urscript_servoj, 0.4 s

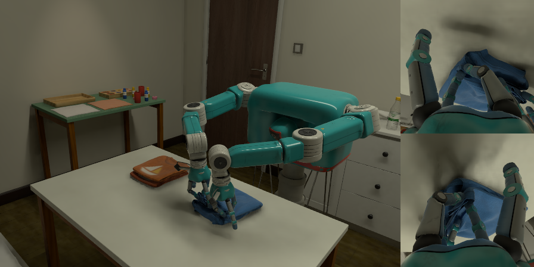R joints 80 25 -69 63 87 -89 -105, 533 -85 44, -12 5 -99, -92 37 12, 0, tips 0 -15 122, 76 0 122, 0 -1 124, -76 0 122. L joints 88 10 -76 36 -90 90 21, 558 50 40, -13 6 -99, 92 -37 -14, 0, tips 0 1 122, 76 0 122, 0 -13 122, -75 0 122. Torso joints 375. Base. Camera 1293 643 655, -67 -66 -33, -71 71 3
servoj([1.3994, 0.4391, -1.2033, 1.1064, 1.5204, -1.5582, -1.8389]) # right
rq_move(254) # right
set_thumb([0.000, -0.015, 0.122]) # right
set_index([0.076, 0.000, 0.122]) # right
set_middle([0.000, -0.001, 0.124]) # right
set_ring([-0.076, 0.000, 0.122]) # right
servoj([1.5338, 0.1671, -1.3241, 0.6291, -1.5674, 1.5769, 0.3609]) # left
rq_move(255) # left
set_thumb([0.000, 0.001, 0.122]) # left
set_index([0.076, 0.000, 0.122]) # left
set_middle([0.000, -0.013, 0.122]) # left
set_ring([-0.075, 0.000, 0.122]) # left
set_torso([0.375])
set_base([0.000, 0.000, 0.0000])

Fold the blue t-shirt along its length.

servoj([1.3942, 0.4345, -1.2082, 1.1028, 1.5087, -1.5479, -1.8389]) # right
rq_move(255) # right
set_thumb([0.000, 0.001, 0.113]) # right
set_middle([0.000, -0.028, 0.102]) # right
servoj([1.5256, 0.1663, -1.3268, 0.6297, -1.5726, 1.5590, 0.3599]) # left
set_thumb([0.000, -0.017, 0.110]) # left
set_middle([0.000, 0.012, 0.105]) # left
set_ring([-0.076, 0.000, 0.122]) # left
set_base([0.000, 0.000, -0.0002])
